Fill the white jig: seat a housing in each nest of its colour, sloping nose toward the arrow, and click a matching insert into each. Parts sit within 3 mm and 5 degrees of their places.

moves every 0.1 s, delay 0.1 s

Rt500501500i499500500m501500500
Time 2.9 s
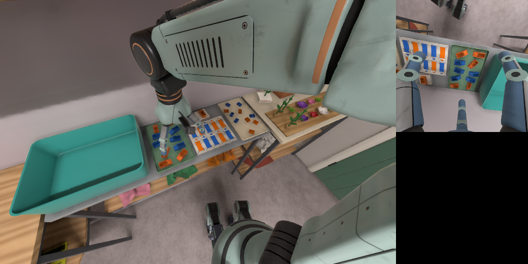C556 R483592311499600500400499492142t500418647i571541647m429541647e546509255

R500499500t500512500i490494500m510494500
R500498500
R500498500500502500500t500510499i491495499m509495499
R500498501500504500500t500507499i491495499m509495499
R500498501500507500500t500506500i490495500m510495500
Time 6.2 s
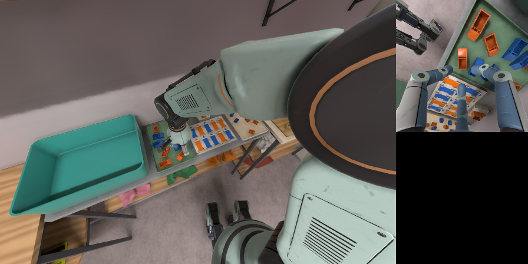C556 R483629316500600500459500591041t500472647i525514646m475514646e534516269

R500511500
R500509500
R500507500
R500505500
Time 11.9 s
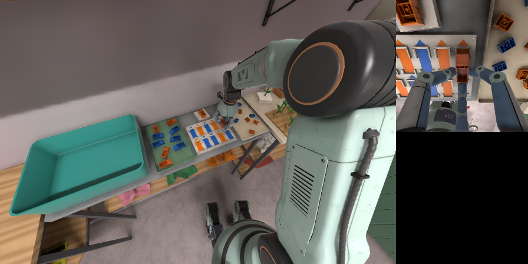C556 R533638359499600502599501489026t500479646i519511646m482511646e546525289

R500506501500499500500
R500505500
R500503500
R500502500
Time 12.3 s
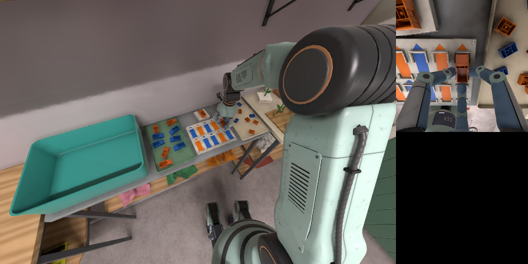C556 R533641360499600502599501490026t500479646i519511646m482511646e546527291

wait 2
Ri495496498m504498499
Rt500503499i496497498m503498499
R500501499t500501500i499499500m501499500
Rt500499500i501501500m499500500
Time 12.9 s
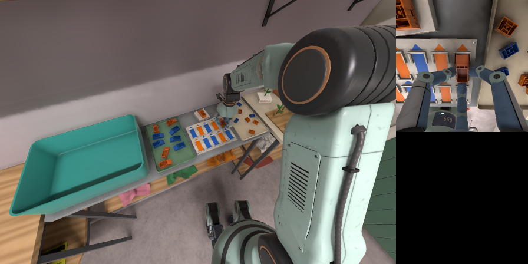C556 R533641360499600502599501490026t500479646i519511646m481511646e546527291

R499500499t500498500i502501500m498501500
R499497500t500498500
R500493500
R500489500t500498500
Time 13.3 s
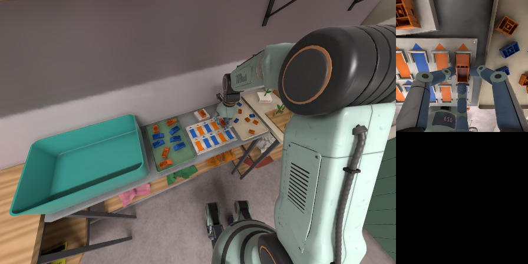C556 R533641360499600502599501490030t500477647i520512646m480511646e546527290

R498486499500498500500
R494486497500495500500t500495500i504502500m496502500
R484490491500487499500
R474494484500477499500
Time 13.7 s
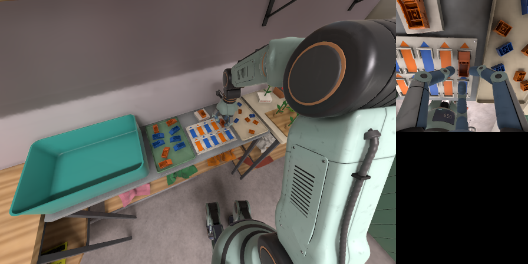C556 R532635359499600502600501493033t500475647i521512646m479512646e546524287

R464497479500469500500m498501501
R458499476499464500500
R455499475499462500500
R455500474499461500500
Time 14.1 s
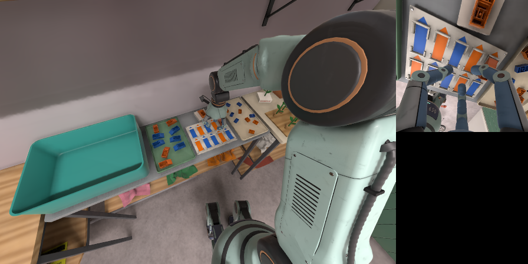C556 R515634349499600501590500543041t500472647i524514646m475514647e540521281

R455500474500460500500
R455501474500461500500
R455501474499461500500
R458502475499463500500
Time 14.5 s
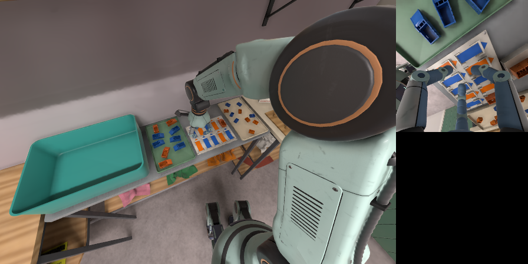C556 R498634339499600502557499582041t500472647i524514646m475514647e536520278

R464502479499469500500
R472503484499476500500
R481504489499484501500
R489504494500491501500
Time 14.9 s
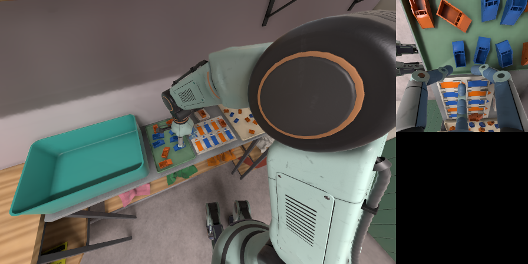C556 R482635329500600500513500599041t500472647i524514646m475514647e530521277

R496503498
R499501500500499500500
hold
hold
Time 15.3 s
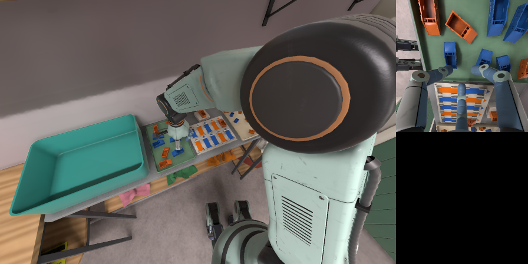C556 R479636327499600501504499600041t500472647i524514646m475514647e528522277

hold
R500498497
R499497492499499500500
R498498486
R497500482500498500500
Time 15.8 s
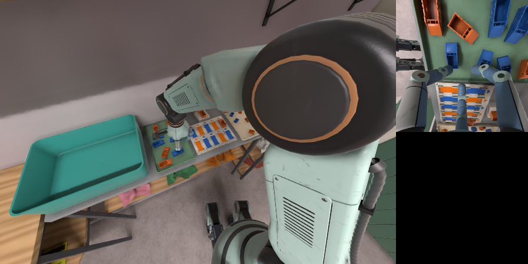C556 R479635326499600500503500600041t500472647i524514646m475514647e528521276

R498502485
R499503491500499500500
R499502497
hold
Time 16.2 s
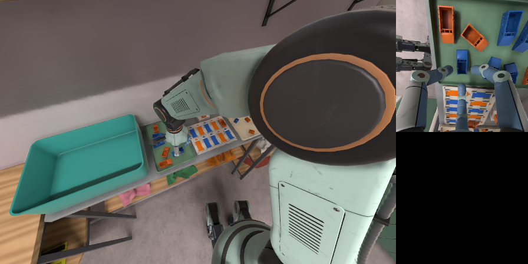C556 R479636320499600500501500600041t500472647i524514646m475514647e529520274

hold
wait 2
R500506500
R500511500500500501500
R500513500
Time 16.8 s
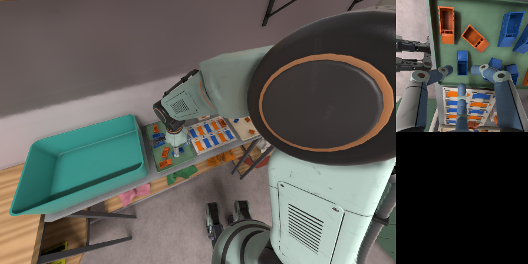C556 R478638320499600500501500600041t500472647i524514646m475514647e528520275

R500513500t500501500m501499499
R500511500t500504499i496498499m506497498
R500506500t500503500i497499500m503499500
R500503500t500503499i497498499m504498499
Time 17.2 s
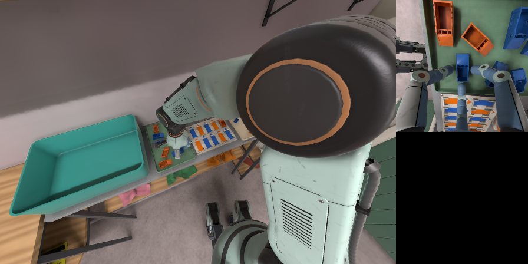C556 R478642320499600500501500600038t500473646i524514646m477513646e527522276

Rt500500501i500500501m499500501
hold
Rt500504501i497498501m503498501
Rt500506500m504498500
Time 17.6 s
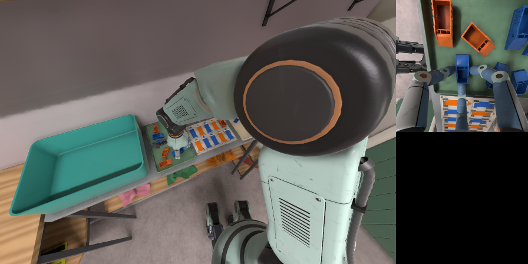C556 R478643320499600500501500600034t500475647i522513647m479512647e526522277

Rt500506500i495497500m505498500
Rt500506500i495497500m505497500
Rt500503498i496498498m504498498
Rt500505497i494496496m506496496
hold
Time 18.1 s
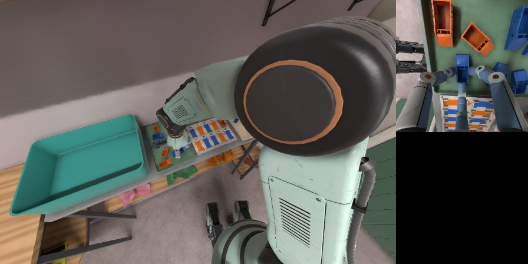C556 R478643320499600500501500600026t500480648i519511648m482511648e526522277

Rm505497497
Ri495497498m505497498
hold
hold
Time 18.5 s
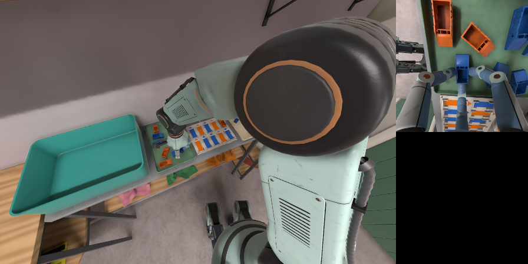C556 R478643320499600500501500600026t500480647i519511646m482510646e526522277

R501495500
R502490500500501500500
R509488503500507500500
R519488506500514500500
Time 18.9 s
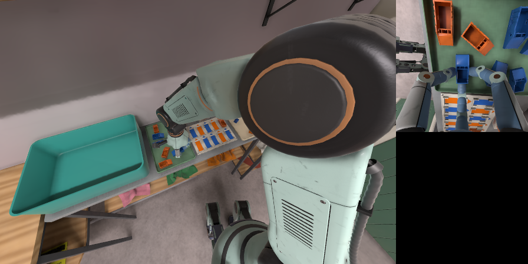C556 R479640320499600500503500600026t500480647i519511646m482510646e529520275

R531490510500523500500
R540493513500531500500
R546496515500535499500
R547498515500535499500
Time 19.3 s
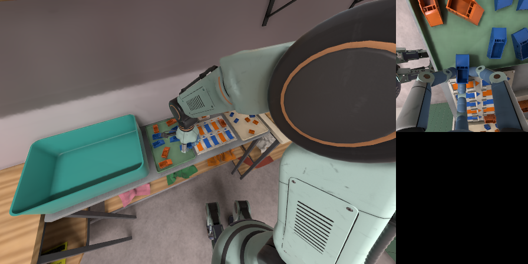C556 R493637325498600500540500592026t500480647i519511646m482510646e536517273

R548499515500537500500
R548499515500537500500
R548499515500536499500
R547500515500535499500
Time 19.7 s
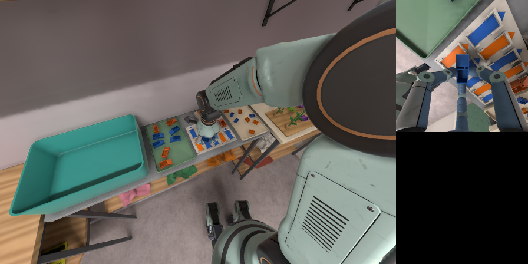C556 R512636331498600500578501562026t500480647i519511646m482510646e542516273

R547501515500535499500
R544501514500533500500
R537502512500528500500
R529503509500522499500
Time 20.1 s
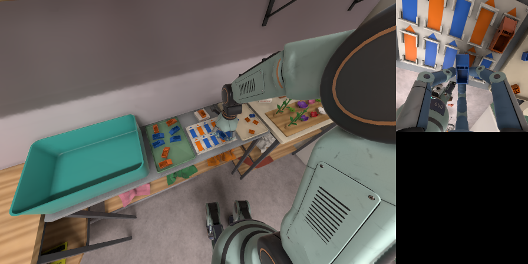C556 R532636338498600500599502514026t500480647i519511646m482510646e548516275

R518504506500514499500
R510504503501507499500
R504503501501503499500
R501501500
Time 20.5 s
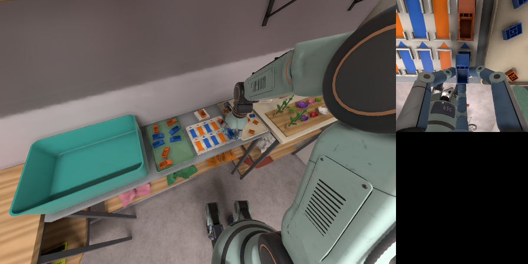C556 R541638341499600501599501490026t500480647i519511646m482510646e550517277

hold
hold
hold
R500503501
R500507501501500500500
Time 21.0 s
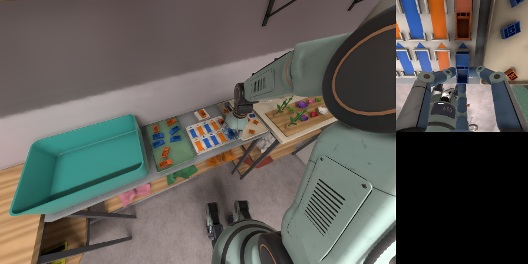C556 R541639341499600501599501490026t500480647i519511646m482510646e550517277

R500508501
R500506500
R500505500
hold
